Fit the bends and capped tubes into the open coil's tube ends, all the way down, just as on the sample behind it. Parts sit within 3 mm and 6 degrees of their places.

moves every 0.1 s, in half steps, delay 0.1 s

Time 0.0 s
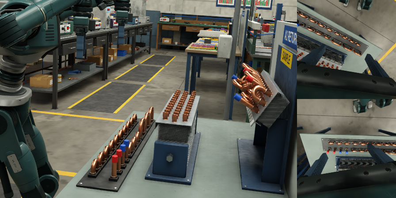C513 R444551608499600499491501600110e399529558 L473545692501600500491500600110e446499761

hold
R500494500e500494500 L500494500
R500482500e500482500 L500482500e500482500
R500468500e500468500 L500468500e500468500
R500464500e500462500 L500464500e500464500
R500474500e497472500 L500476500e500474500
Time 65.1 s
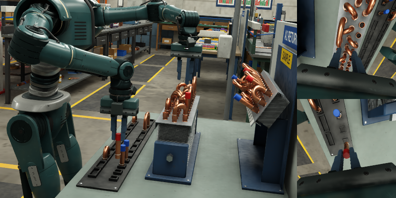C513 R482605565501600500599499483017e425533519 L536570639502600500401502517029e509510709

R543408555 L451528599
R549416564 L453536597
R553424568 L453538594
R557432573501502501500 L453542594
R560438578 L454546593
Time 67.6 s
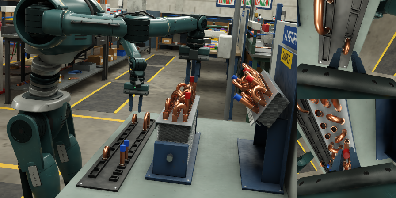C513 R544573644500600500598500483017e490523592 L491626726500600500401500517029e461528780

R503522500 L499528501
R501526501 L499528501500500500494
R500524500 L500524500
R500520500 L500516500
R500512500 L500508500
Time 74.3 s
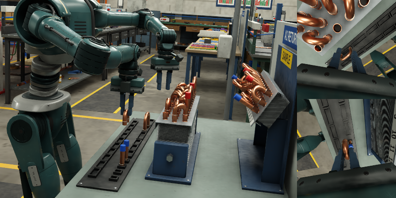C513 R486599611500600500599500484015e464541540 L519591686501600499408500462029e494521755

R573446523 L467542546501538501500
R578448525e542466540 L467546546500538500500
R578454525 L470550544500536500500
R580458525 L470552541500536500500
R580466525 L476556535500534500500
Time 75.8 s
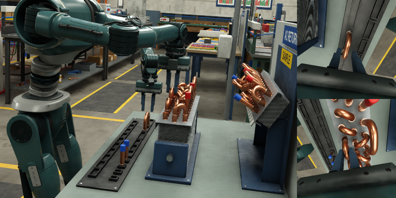C513 R524581623499600500599501484015e482530561 L505619705500600500401500517029e481530768

R500526500 L500528500500500500494
R499524499 L500522500
R500520500 L500516500
R500512500
hold
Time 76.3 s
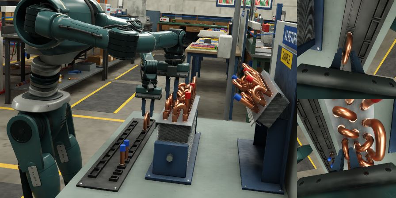C513 R524587623500600500599500484015e482533561 L505625705500600500402500517023e483533766

hold
R500504500501500501510 L500500500500500500477
R500504500501500501508
hold
hold
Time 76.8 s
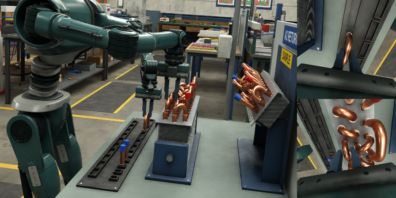C513 R524587623499600501599501484023e482533561 L505625705500600500402500517016e483533766

R499498499 L500498500
R499484499 L501484499
R496466496 L503462497
R479452481 L509432489
R458448466500500500509 L513410479e503462503
R442476450 L520402469
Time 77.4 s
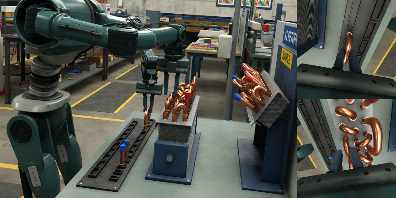C513 R522581621499600501599501484023e481531559 L506617704500600500401500517015e482530767

R435512443 L524404462
R434540442 L529408458
R437552444499500499500 L533412454
R438560449 L534414449
R442564450 L537418447
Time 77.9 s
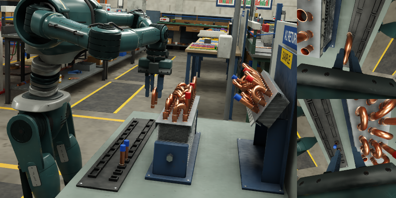C513 R506584607500600501599500484032e469533542 L513592694500600500401500517015e488521763

R445568453 L540422441e540458447
R448570456 L543426438501500499500e540458441
R451574456 L546432432
R454574459 L547444431
R459576464 L546472432
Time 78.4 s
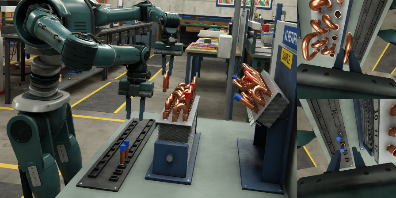C513 R491602595500600500599500484032e453539531 L524572678501600501401501517015e498512748

R468570473 L540502441
R480552483 L526522463
R492534491 L511526486
R499516499 L501518499
hold
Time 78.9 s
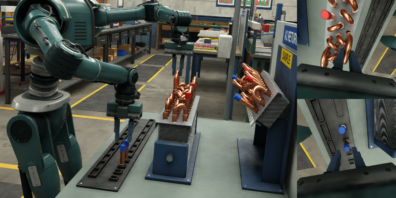C513 R484618589500600501599500483032e445544528 L532572666501600501401501517015e504512735

hold
L500500500
R500500500
R500510500
R500522500
R499528499
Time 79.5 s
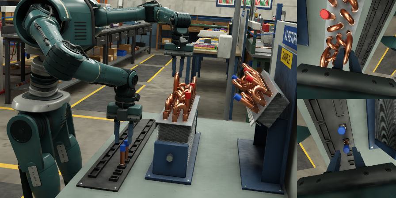C513 R484620589500600500599500484032e445545528 L532572666501600500401501517015e504512735

R500526500500502500494e506506506
R500522500
R503516500499500499500
R500508500
hold
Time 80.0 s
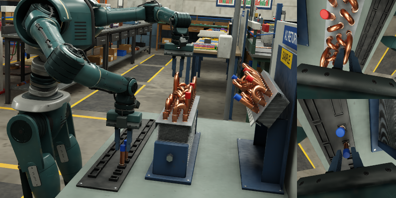C513 R484626589500600500599500483026e446547529 L532572666501600500401501517015e504512735

hold
R500500500500500500474
hold
hold
hold
R500498500
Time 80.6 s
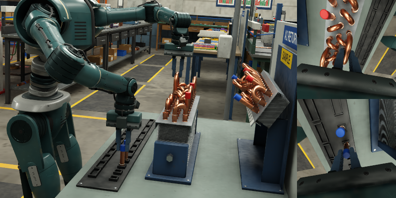C513 R484626589500600500599500483018e446547529 L532572666501600500401501517015e504512735

R500482500
R500462500
R503432500
R506408500
R511396500
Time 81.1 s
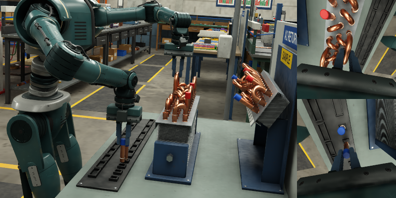C513 R484618589500600500599500483018e445544528 L532572666501600500401501517015e504512735

R517394500501500501500
R525396500
R533400502e524454504
R542408503
R557414503
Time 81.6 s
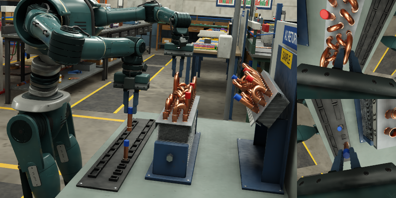C513 R490590589500600501599500483018e448533527 L532572666501600501401501517015e504512735

R571428503
R582442503
R588466504
R583486502500500500500
R564498502
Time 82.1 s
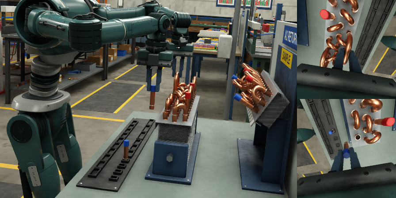C513 R509573590499600500599501483018e460526534 L532572666501600501401501517015e504512735

R540504500
R517504500
hold
hold
R500500500
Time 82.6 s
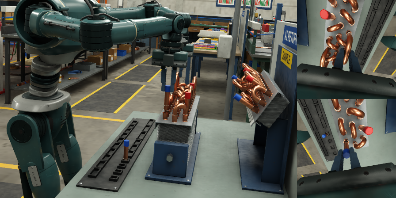C513 R518573590500600500599500483018e465526538 L532572666501600500401501517015e504512735

hold
R500504500 L500502500
R499508501 L500508500
R499516504499500499500 L500516500
R500522503 L501524499
R500526500 L501526499
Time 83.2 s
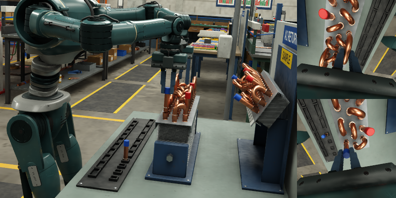C513 R518576591500600500599500483018e465527538 L532575666501600500401501517015e505513735

R499524499 L500522500
R500518500500500500510 L500514500500500500510
R500508500500500500508 L500508500500500500508
hold
hold
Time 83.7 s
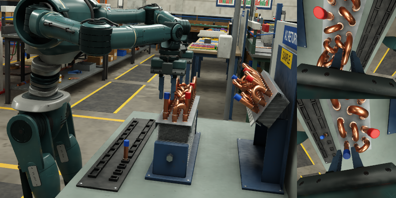C513 R518580590500600500599500483026e465529538 L532579666501600501401501517023e505515735

R500492500 L499488499
R499480499 L497470497
R496462490 L486456480
R489446477 L464454452
R480444463500500500506 L448470427500500500509
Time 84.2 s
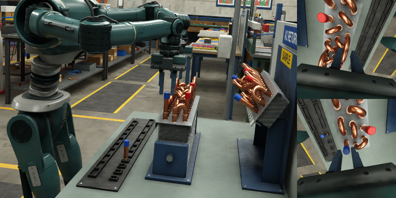C513 R518574589500600500599500483026e465527537 L530573663501600500401501517023e505513734

R472452449 L438498415e516488434
R469464440500500500540 L438526412e516500425
R467476435499500501540 L440542413
R465486433499500501540 L443550419
R464492432501500501540 L443556419
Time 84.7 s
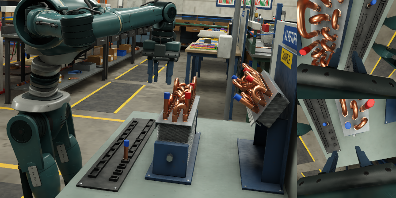C513 R510564575500600499599500483054e454523529 L515576641501600501401501517032e509511717

R464496432501500501540 L445560422
R464500432500500500540 L445564425
R465504430500500500534e437496475 L447566426499500501500
R467506432e437494478 L450568429
R464508432 L451574430
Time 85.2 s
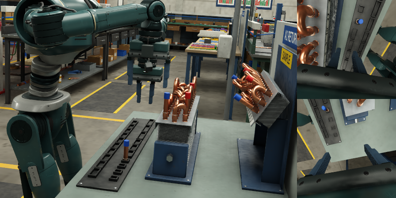C513 R500564556500600501599500483099e438523521 L500593620500600500401500517032e509520695

R464512432 L452578432
R467512435 L458578437
R469512438 L464578449
R474510450 L475568463
R482508467 L486548480
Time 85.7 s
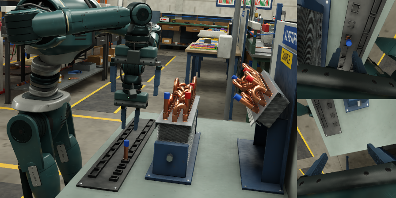C513 R491567539500600501599500483110e422523518 L489613604500600500401500517032e502534675

R492504483 L496526493
L499510499
hold
hold
hold
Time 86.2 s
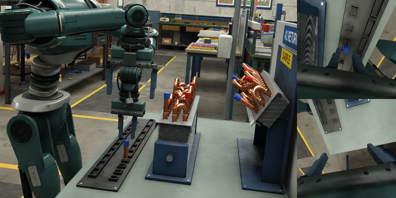C513 R490568536500600500599500483110e418523518 L488618603500600500401500517032e500538672

L501510499
L501522499
L501528499
L500526500500500500494
L500522500
L500516500
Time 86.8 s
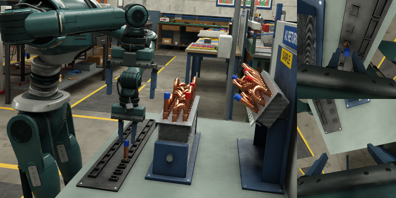C513 R490568536500600500599500483110e418523518 L488623602500600500401500517030e498541671

hold
hold
L500500500
L500500500500500500474
hold
hold
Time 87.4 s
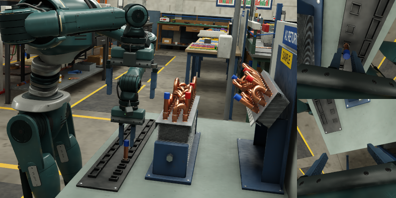C513 R490568536500600500599500483110e418523518 L488626602500600500401500517025e498542671

hold
hold
hold
L501490501
L501472504
L510448516
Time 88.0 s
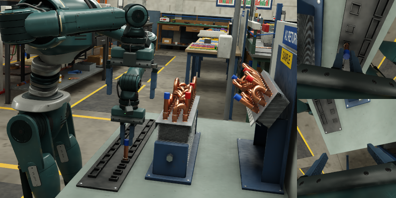C513 R490568536500600500599500483110e418523518 L488624603500600500401500517018e498542671

L518422533
L525408548
L531408560
L535416567
L539420571
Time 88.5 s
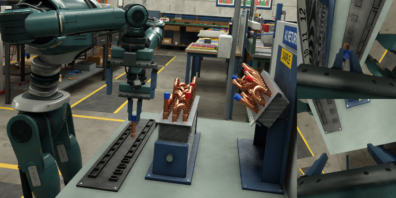C513 R490568536500600501599500483110e418523518 L494603614500600499401501517018e506529683

L540422575
L542426577
L542430580
L543434581
L546436584e492460586
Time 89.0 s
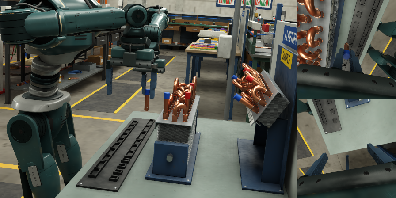C513 R490568536500600501599500483110e418523518 L505583634500600500401500517018e510517705

L546438584e487464586
L545444585e481470583
L547446588
L549448589501500499500
L550454591
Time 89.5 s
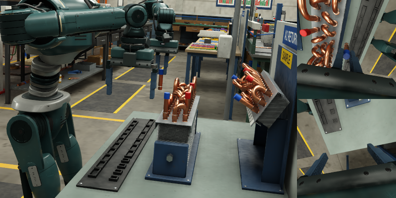C513 R490568536500600501599500483110e418523518 L517567657500600500401500517018e506508729

L550462594
L552470595500500500500
L553484597
L553502597
L546528584e476512541
